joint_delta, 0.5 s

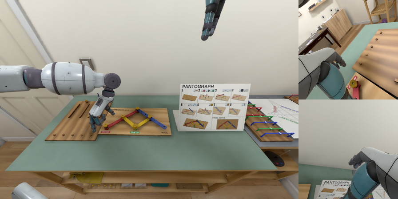R joints 138 29 -73 101 77 -105 74, 689 -14 528, 0 0 -100, 99 -11 0, 119, tips 21 -14 152, 30 130 154, 6 130 155. L joints 129 71 -117 116 108 -105 -144, 473 417 89, 1 0 -100, 99 -15 1, 85, tips 21 13 152, 22 -129 153, 8 -55 94. Torso joints 451. Base. Camera 211 30 568, 72 27 -63, 35 -94 0

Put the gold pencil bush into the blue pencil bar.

R499499499499499500500500t500500500i500500500m500500500 L525522505450544483533477t500484501i500519502m500500499 B500500500
